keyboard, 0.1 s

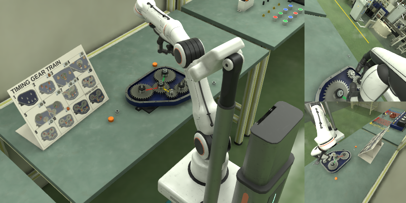R 97 1155 1617, -1 100 0, 97 1 -23, 22, tips 24 36 155, 24 97 156, 9 62 105, -14 57 93, -30 55 84. Base. Camera 1322, 0 67 74, 100 0 0

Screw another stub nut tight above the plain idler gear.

> d20 r13 s1 q8 x1
